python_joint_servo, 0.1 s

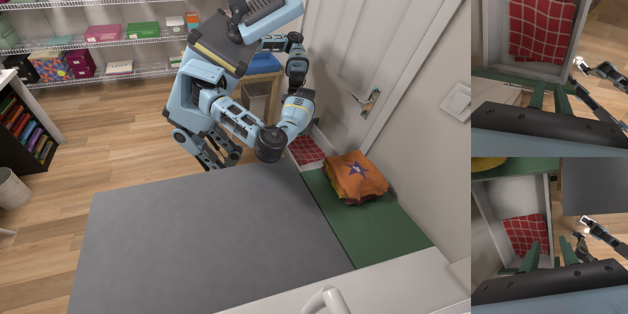R joints 107 35 -82 114 -101 91 130, 456 -111 873, 5 6 -100, -79 -61 -8, 38. L joints 115 37 -102 122 77 -73 25, 413 111 822, 5 -10 -99, -87 -49 0, 20. Torso joints 384. Base. Camera 378 -950 1553, -18 66 -73, 97 26 0
right.servo_j([1.863, 0.606, -1.437, 1.987, -1.757, 1.583, 2.269])
right.gripper.move(0.038)
left.servo_j([2.002, 0.652, -1.780, 2.123, 1.344, -1.280, 0.445])
left.gripper.move(0.020)
torso.move(0.384)
base.move(0.000, 0.000, 0.000)

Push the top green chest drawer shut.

right.servo_j([1.876, 0.671, -1.415, 2.095, -1.736, 1.593, 2.266])
left.servo_j([2.022, 0.729, -1.793, 2.170, 1.348, -1.249, 0.414])
